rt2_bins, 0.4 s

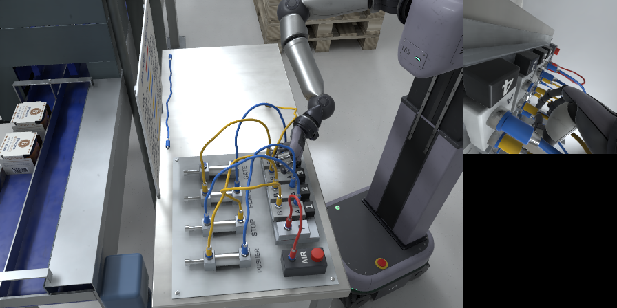R 545 33 80, 85 -25 -47, 31 95 4, 0, tips 11 31 89, 18 49 93, 6 38 53, -9 36 47. Base. Camera 939 657 893, -29 -62 -73, -91 42 -1

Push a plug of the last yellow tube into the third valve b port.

0 129 128 131 128 128 128 255 128 128 128 128 128 128 128 128 128 128 128 128 128 128 128
